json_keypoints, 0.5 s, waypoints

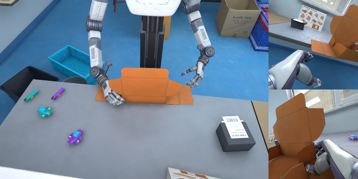R 409 -113 783, 17 84 -51, 92 5 39, 48, tips 20 17 124, 21 82 125, 4 78 125, -12 75 121, -27 77 109. L 177 241 745, 28 -77 -57, -94 -33 0, 80, tips 16 -1 126, 21 -95 126, 4 -97 125, -12 -97 121, -27 -98 106. Base. Camera 1093 57 1608, -67 -11 -74, -14 99 -1
{"right": {"points": [388.4, -214.1, 844.4, 377.9, -114.7, 769.8, 440.5, -111.3, 796.7], "thumb": [19.8, 16.8, 124.2], "index": [20.8, 82.0, 125.3], "middle": [4.0, 78.1, 125.3], "ring": [-12.3, 74.9, 121.2], "little": [-27.4, 77.1, 109.5]}, "left": {"points": [143.6, 333.5, 812.9, 129.7, 223.9, 744.3, 224.1, 257.4, 744.8], "thumb": [15.6, -1.1, 125.6], "index": [20.8, -95.1, 126.1], "middle": [3.8, -97.4, 125.0], "ring": [-12.3, -97.0, 121.4], "little": [-27.4, -98.0, 105.7]}, "base": [0.0, 0.0, 0.000]}

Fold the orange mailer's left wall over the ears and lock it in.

{"right": {"points": [388.8, -213.7, 842.7, 378.3, -114.5, 767.6, 441.6, -111.0, 795.1], "thumb": [14.8, 15.4, 124.3], "index": [21.1, 79.9, 125.3], "middle": [4.0, 78.8, 125.3], "ring": [-12.4, 74.7, 121.2], "little": [-27.5, 77.7, 109.5]}, "left": {"points": [183.3, 328.6, 834.4, 166.8, 219.3, 764.6, 265.2, 252.2, 766.9], "thumb": [14.7, 2.7, 124.5], "index": [21.4, -96.1, 125.6], "middle": [3.8, -95.7, 125.0], "ring": [-12.4, -96.6, 121.4], "little": [-27.5, -97.5, 105.9]}}
